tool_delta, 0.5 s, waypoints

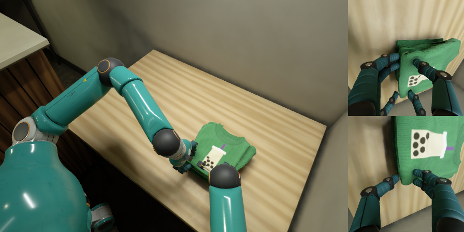R 145 689 273, 16 92 36, 55 -39 74, 29, tips 0 -23 146, 12 22 147, -12 22 146. L 42 688 353, 30 92 27, 55 -40 74, 28, tips 0 23 145, 12 -22 147, -12 -22 147. Base. Camera 1578, -1 78 62, 100 2 0

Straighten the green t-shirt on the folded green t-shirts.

R501488493505500500501t500500500i500500500m500500500 L499488492506500499501t500500500i500500500m500500500 B500500500
